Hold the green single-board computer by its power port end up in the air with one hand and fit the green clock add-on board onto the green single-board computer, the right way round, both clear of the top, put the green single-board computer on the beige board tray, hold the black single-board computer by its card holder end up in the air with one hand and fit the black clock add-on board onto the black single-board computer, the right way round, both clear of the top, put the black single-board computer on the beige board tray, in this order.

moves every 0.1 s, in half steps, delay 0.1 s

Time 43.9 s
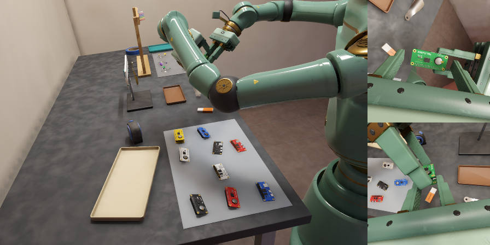C532 R514587488430561464454499589030e606562556 L508586486535574558570438537088e522575398

R501498499
L501498499500500500460
L501498499500500500460
L500498500500500500460
L500500500500500500490
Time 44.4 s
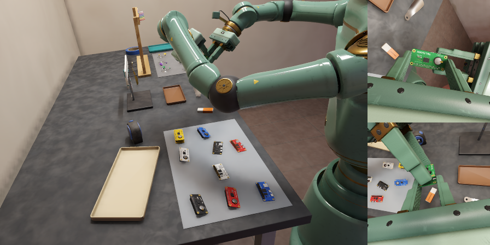C532 R514587488430561464454499589030e606562556 L508586486535574558569438537064e522575398

L501500499500500500490
L501500499500500500490
hold
L499498499
L499496499
L497494497
hold
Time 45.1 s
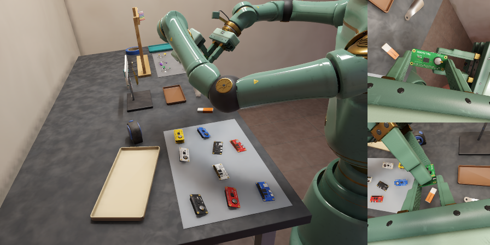C532 R513587488430561464454499589030e606562556 L507586486535574558570438537063e522575398

hold
R501498499
hold
hold
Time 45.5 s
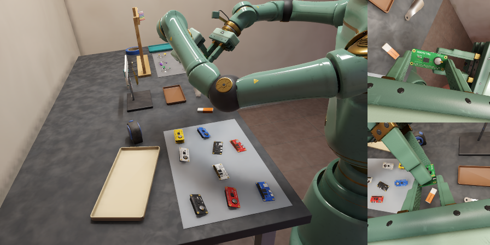C532 R513586488430561464454499589030e605562556 L507586486535574557570438537063e522575398

hold
hold
R501498499
hold
hold
hold
R503500500500500500530
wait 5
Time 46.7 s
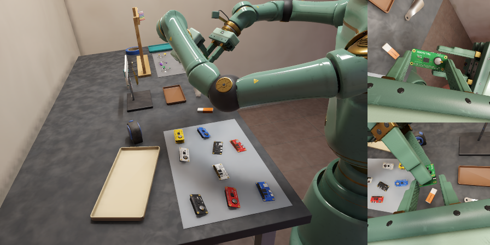C532 R513586488430562464454499589054e605562556 L507586486535574557570438537063e522575398

R504496501 L500500497
R516488507 L493502493
R529480510500498500500 L483506484499498501500
R538472503500494500500 L469512463496492504500
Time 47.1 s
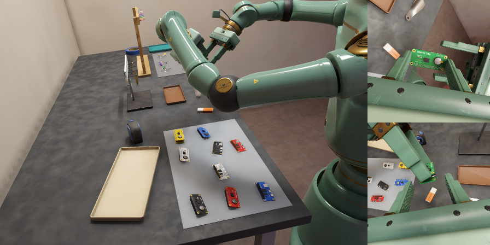C532 R515585488430562464454499589060e606561557 L506586485535574558569438537063e522575397

R539472485500486500500 L460520440492486506500
R527486451500476500500 L456524421488480507500
R513502425500468500500 L456526409485478508500
R507510411499462499500 L456528404485476508500
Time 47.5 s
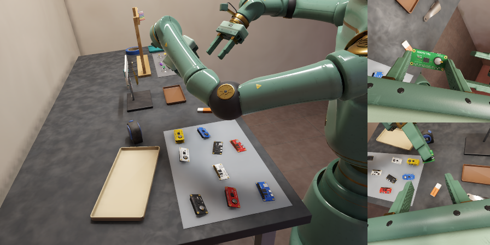C532 R522581485434561457445499583060e609559558 L498590474526578556568443547063e521576387

R507510411499462499500 L457528405485476508500
R508510409500462500500 L456528407483476509500
R509508418500464500500 L457526405483476509500
R505506439500474500500 L457528405483476509500
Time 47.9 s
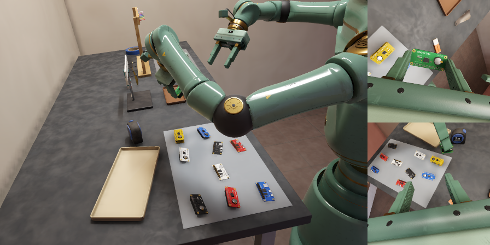C532 R523583465449562440424500565060e599562551 L488596453511586550560454565063e522576371

R506504462500484500500 L457528405483476509500e515504449
R505502483 L457526405483474509500
R501500496499498501500 L457526405483474509500
L456526404483476509500
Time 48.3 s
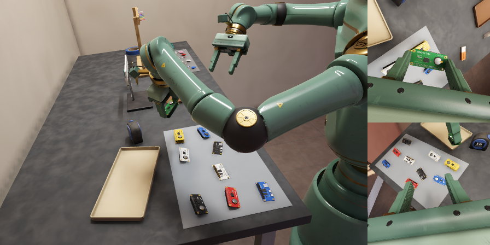C532 R524584456458562434415500553060e595563546 L478603432497591540549466580063e526576359

L457526405485476508500
L457526405485476508500
L457526402483474509500
L457524402483474509500
